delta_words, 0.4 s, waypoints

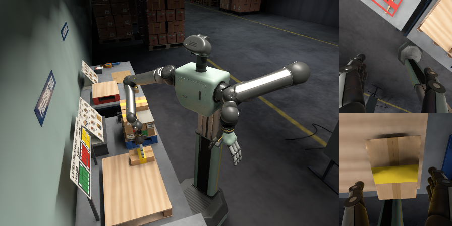R -266 1172 1267, 1 100 0, -30 1 96, 126, tips 0 -81 142, 23 79 144, 0 80 143, -23 80 144. L 243 754 774, 0 100 0, -73 0 68, 126, tips 0 76 145, 23 -74 147, 0 -74 147, -23 -74 147. Base. Camera 1364, -2 55 84, 100 3 0

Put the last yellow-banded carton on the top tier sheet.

R left 2 down 45 tipaway 0t500500500i500500500m500500500r500500500 L right 0 tipaway 0 B500500500
